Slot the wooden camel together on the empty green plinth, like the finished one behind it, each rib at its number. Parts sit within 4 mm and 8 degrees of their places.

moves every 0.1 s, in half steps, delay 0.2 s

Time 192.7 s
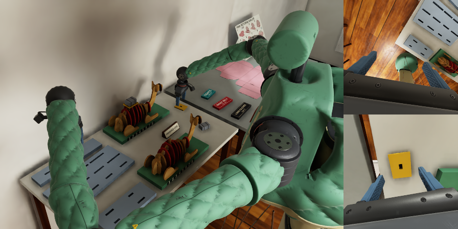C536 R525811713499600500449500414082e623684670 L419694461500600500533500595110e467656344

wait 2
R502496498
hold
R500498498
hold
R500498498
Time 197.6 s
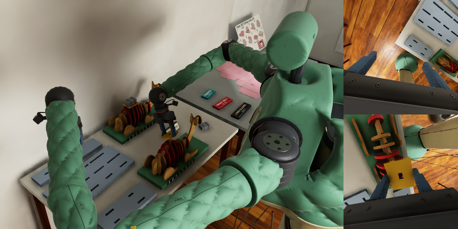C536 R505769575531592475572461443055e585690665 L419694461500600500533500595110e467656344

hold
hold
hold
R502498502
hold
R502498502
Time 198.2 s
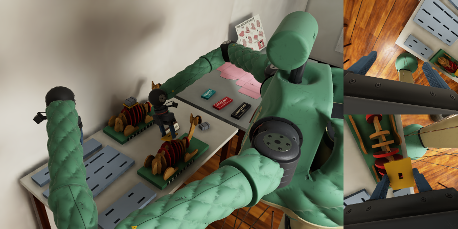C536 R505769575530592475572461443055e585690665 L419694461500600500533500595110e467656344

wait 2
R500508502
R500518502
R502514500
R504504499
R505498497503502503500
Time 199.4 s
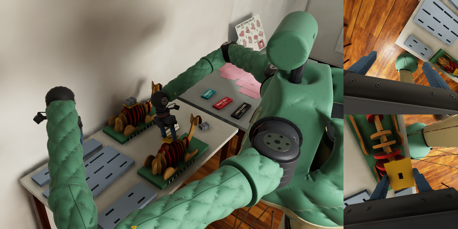C536 R506772575523596482574471440055e587689666 L419694461500600500533500595110e467656344

R500508500520500524500
R500514500517500519500
R500524502508500510500
R500528502503500505500
R500518500
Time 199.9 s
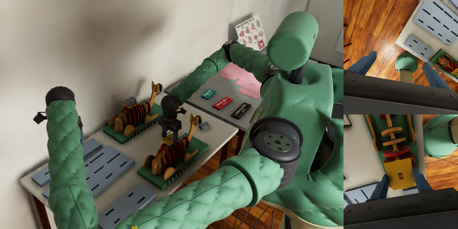C536 R506775575501600499578498437055e588691666 L419694461500600500533500595110e467656345

R502504500
hold
hold
R502498500
hold
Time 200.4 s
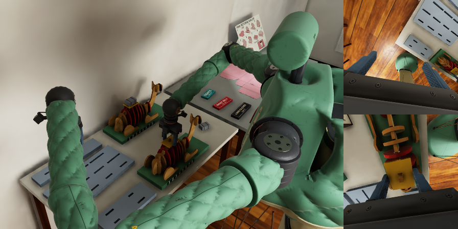C536 R506778575500600500578500437055e589692666 L419694461500600500533500595110e467656345

hold
hold
hold
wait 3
R502498500500500500515
hold
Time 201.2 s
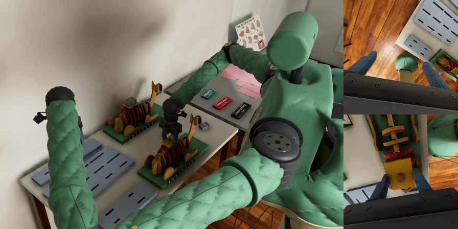C536 R506778575500600500578500437055e589692666 L419694461500600500533500595110e467656345

hold
hold
hold
R502486500
R502468500
R505438503
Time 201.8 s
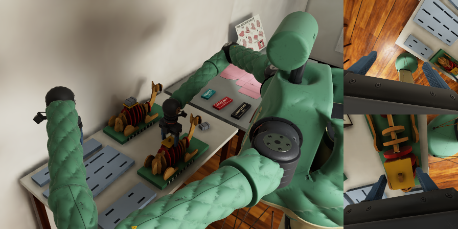C536 R506777575500600499578500437070e589692666 L419694461500600500533500595110e467656345

R508408508
R518392525500504500500
R531390544500506500496
R548414567500508500500e581442521
R561446589500508498500e607446519
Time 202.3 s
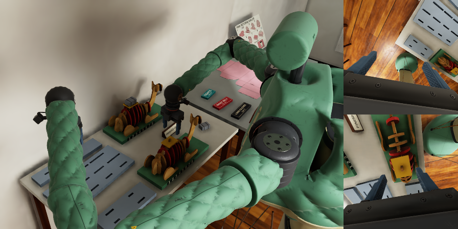C536 R509754580500600500576500435070e597682670 L419694461500600500533500595110e467656345

R568476602500510498500e622458512
R571500607500510500500e624460503
R571518605502510500500
R568526603502510500500
R568534602500512500500
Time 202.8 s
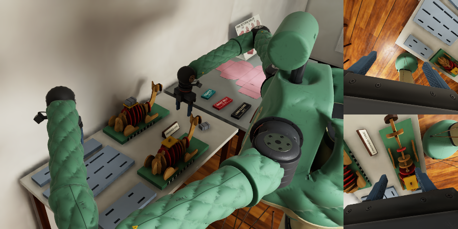C536 R526749606500600500571500429066e631669672 L419694461500600500533500595110e467656345

R565538598500512500500
R567544596502512500500
R564550594502510500500
R561556591500510500500
R559564587500510500500
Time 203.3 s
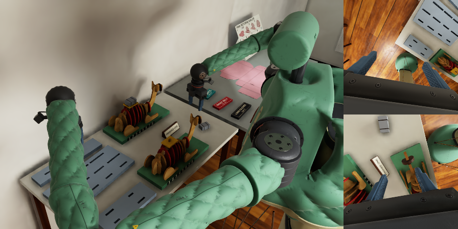C536 R543761633500600500563500422066e656660667 L419694461500600500533500595110e467656345

R557576581502512500500
R551586573502512500500
R543596564502510500500
R536606551500508500500
R527610537500508502500
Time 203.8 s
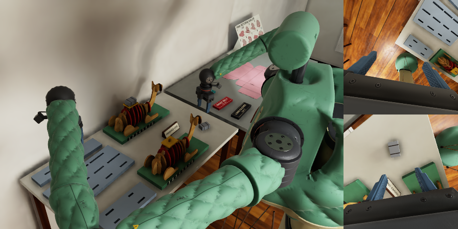C536 R557783654501600500555499417066e662658665 L419694461500600500533500595110e466656345

R520612526
R511594514502504500500
R505564503
R502534498
R504510499
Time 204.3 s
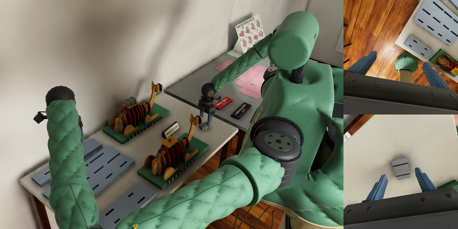C536 R561809660501600499551499414066e652666668 L419694461500600500533500595110e467656345

hold
R502496498
hold
hold
R500496498
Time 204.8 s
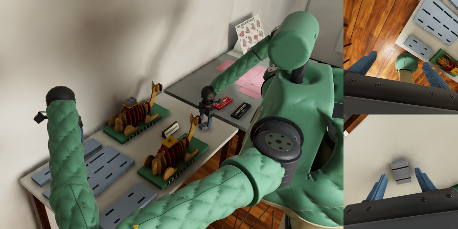C536 R561811661501600500551500414066e652667668 L419694461500600500533500595110e467656345

R499496496
hold
hold
R502498498
R501510496
R499524494500498502500
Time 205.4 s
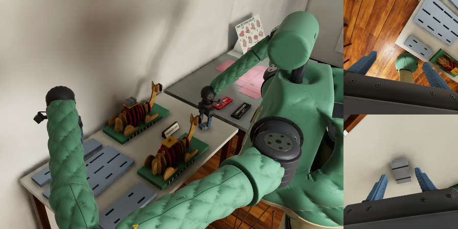C536 R561811660501600500551500414066e651667668 L419694461500600500533500595110e467656345

R499530494
R501528496500500500460
R501516496500500500460e477512505
R502502498500500500460
R500494500500500502460
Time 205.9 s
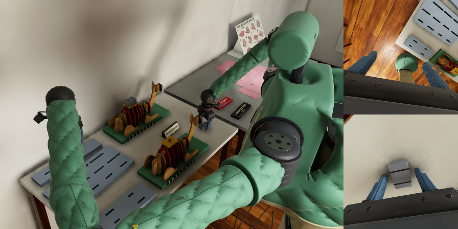C536 R561818659500600499552499414064e648671669 L419694461500600500533500595110e467656345

R503496497500500500490
R502496498500500500490
R500492498500500500490
R502474498
R501448496
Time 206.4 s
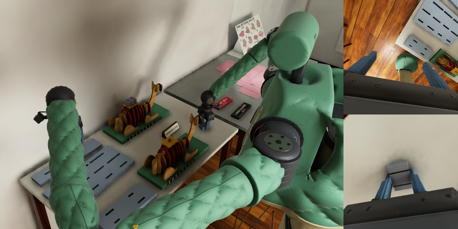C536 R561818660500600499552500414039e648670669 L419694461500600500533500595110e467656345

R498412492500498500500
R495384489498496498500
R491368477493494495500
R485368469490492494500
R476376458490490492500
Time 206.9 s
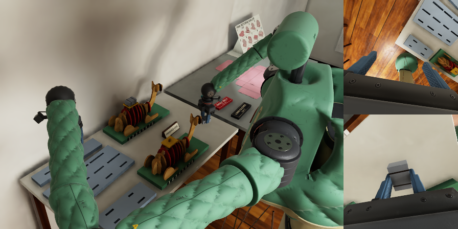C536 R560801659500600499553499415039e656663667 L419694461500600500533500595110e467656345

R466380448490488492500
R456392434488488492500
R447400420488488492500
R442420408490488492500
R436436400490490492500
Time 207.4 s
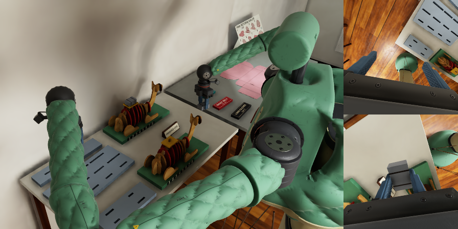C536 R551767645507599489561487422039e660658666 L419694461500600500533500595110e466656345

R433452394490490490500
R428466391490488490500e379542525
R428476389490488492500
R423480384490488492500
R427488383492490490500
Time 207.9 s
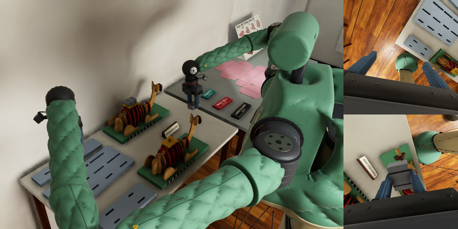C536 R534754619517597482567475430039e636667671 L419694461500600500533500595110e466656345

R427492387492490492500
R427502385492490492500e346548488
R431516393492490492500e352546480
R438542405493492495500e369552472
R450564425495496497500e395554470
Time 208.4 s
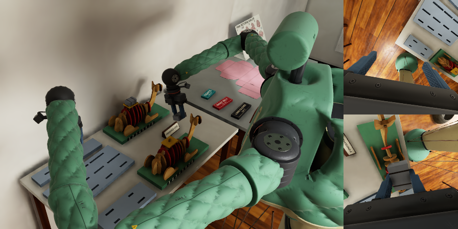C536 R514753589527593477571464439039e599679670 L419694461500600500533500595110e467656345

R473566455
R491554479
R502528498500500502500
hold
hold
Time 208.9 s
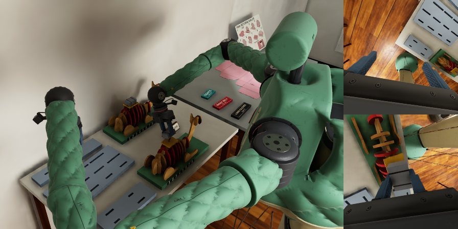C536 R504768575530592475572461442039e585688666 L418694461500600500533500595110e467656344

hold
hold
hold
hold
hold
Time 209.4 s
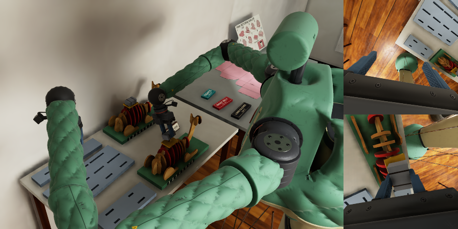C536 R504768576530592475572461442039e585688666 L419694461500600500533500595110e467656344

R504498501
hold
hold
hold
R502508500498500500500
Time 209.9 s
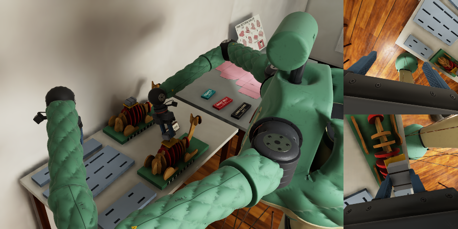C536 R505768576530592475572461442039e585688666 L419694461500600500533500595110e467656344

R502516500
R504512499498502500500
R505502497
R507498496501500504500
R507498494506500507500
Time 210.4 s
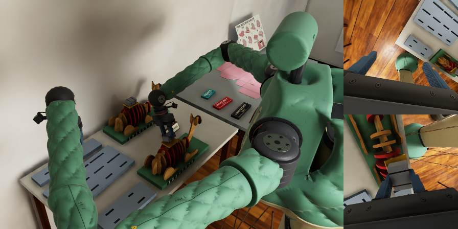C536 R505771576530592474571460442039e586690666 L419694461500600500533500595110e467656344

R507498494514500515500
R505500497520500524500
R504502499523500530500
R502504500523500530500
R500508500520500524500
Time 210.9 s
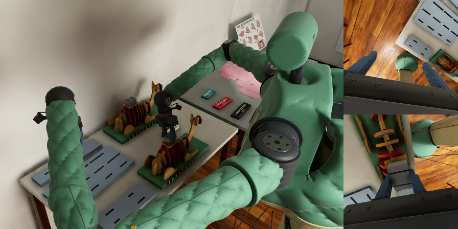C536 R506772575514598486576481439039e588689666 L419694461500600500533500595110e467656344

R500512502515500519500
R500514502509500512500e491504496
R502512500505500505500
R502506500
hold
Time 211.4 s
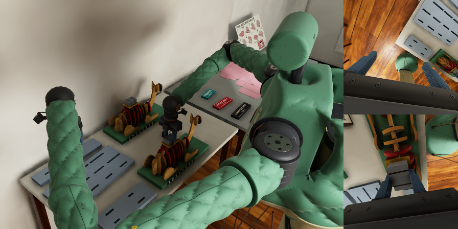C536 R505774575499600498578499437039e589689666 L419694461500600500533500595110e467656345

hold
R502498500500500500500
hold
hold
hold
hold
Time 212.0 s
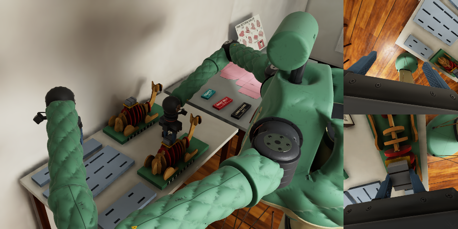C536 R505774575500600499578499437039e588690666 L419694461500600500533500595110e467656345

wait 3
R502496500500500500515
hold
R502498500
hold
hold
R502484500
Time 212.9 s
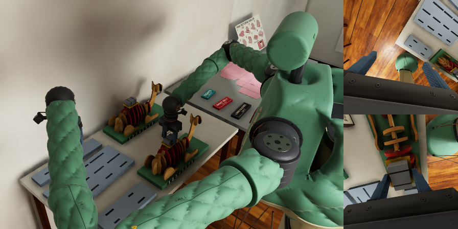C536 R505774575500600499578499437054e588690666 L419694461500600500533500595110e467656345

R504466499
R502438502
R502412502
R502394500
R502390498500500500540e494458508
